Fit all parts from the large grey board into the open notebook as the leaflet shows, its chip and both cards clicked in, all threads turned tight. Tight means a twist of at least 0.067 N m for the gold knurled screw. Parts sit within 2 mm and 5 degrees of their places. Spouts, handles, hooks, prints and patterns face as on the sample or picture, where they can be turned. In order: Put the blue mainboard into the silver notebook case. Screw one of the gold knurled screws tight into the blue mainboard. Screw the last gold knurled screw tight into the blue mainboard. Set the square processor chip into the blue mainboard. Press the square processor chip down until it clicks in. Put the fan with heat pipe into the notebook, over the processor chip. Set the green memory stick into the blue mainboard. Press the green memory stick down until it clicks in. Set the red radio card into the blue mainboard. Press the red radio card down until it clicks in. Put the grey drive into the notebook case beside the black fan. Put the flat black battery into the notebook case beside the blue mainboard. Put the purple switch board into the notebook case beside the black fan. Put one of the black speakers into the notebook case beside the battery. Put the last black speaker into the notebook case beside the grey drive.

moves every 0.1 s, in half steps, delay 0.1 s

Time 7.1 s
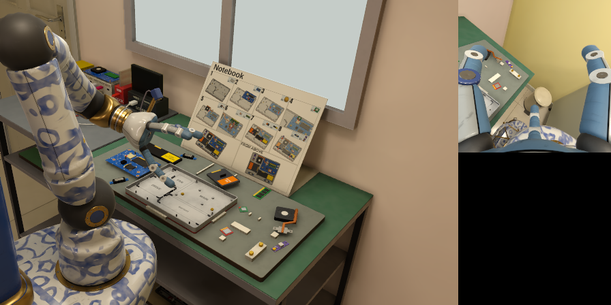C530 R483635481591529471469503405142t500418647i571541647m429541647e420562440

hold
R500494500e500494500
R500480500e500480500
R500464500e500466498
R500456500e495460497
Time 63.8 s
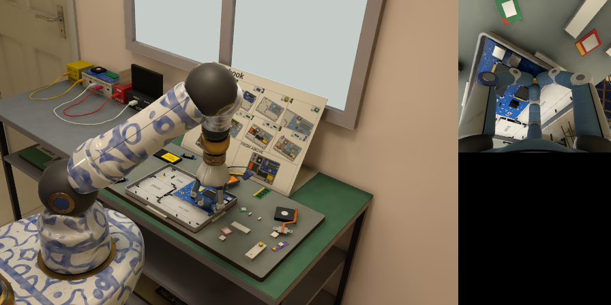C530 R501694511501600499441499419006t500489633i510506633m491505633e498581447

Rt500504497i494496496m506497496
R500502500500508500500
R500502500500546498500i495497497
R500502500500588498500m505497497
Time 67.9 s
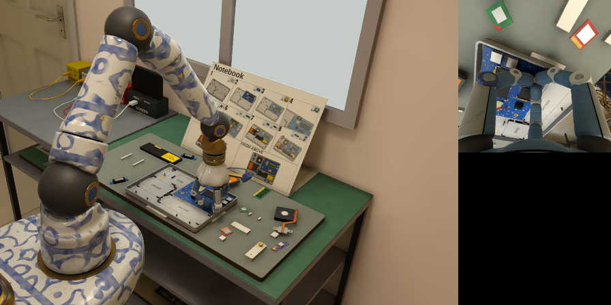C530 R500694511501600499429500429005t500490633i510503633m492508633e454569489

Rt500498500i501501500m499501500
Rt500497500i502501500m498501500
Rt500497500i503502500m497502500
Rt500496500i504503500m495502500
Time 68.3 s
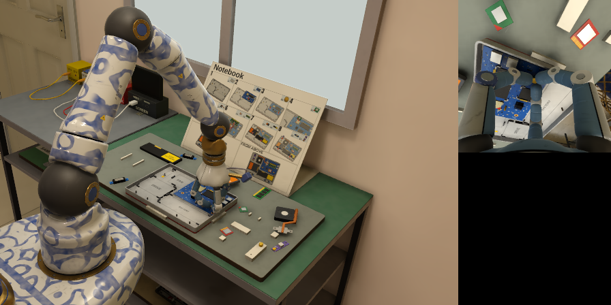C530 R500695511501600499429500429009t500487633i512504633m491508633e454569489

Ri503503500m496501500
Ri501503500m497500500
Rm498499500
hold
hold
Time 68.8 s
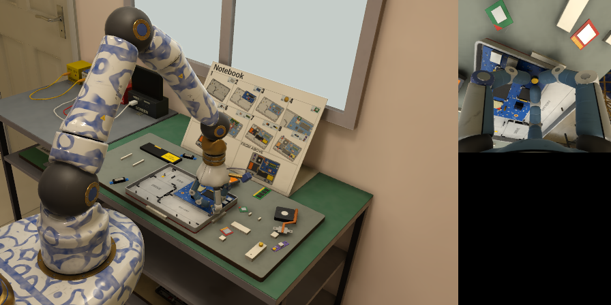C530 R500695511501600499429500429016t500484633i514508633m486509633e454569489

R500500500500492500500
R500498500498454500500
R500498500498414500500
R500498500498396502500
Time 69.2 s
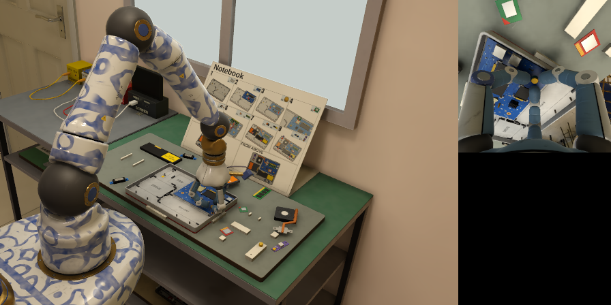C530 R500694511501600499449500414017t500484633i514508633m486508633e455569488

R500496500498392502500e529490470
R500498500498392502500
R500500500498392502500
R500500500496392503500
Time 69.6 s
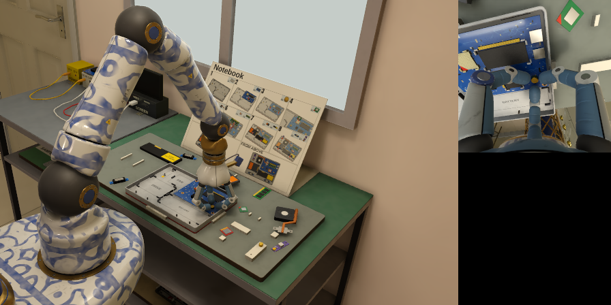C530 R500694511501600499529499404017t500484633i514508633m486508633e461567482

R500500500496392503500
R500502500498394502500
R500502500498400502500
R500502500500438502500
